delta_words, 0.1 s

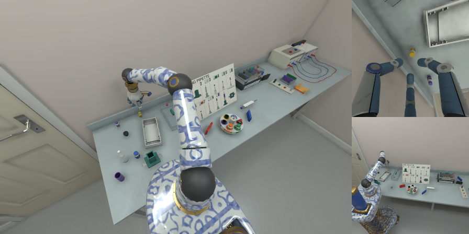R -255 660 628, -6 99 11, -50 7 -86, 37, tips 0 -27 147, 23 13 147, -23 13 147. Base. Camera 1596, 0 78 62, 100 0 0

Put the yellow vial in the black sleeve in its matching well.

R left 10 down 31 away 5 tipaway 1 ccw 1 tipleft 1 close 1t500500500i500500500m500499500 B500500500
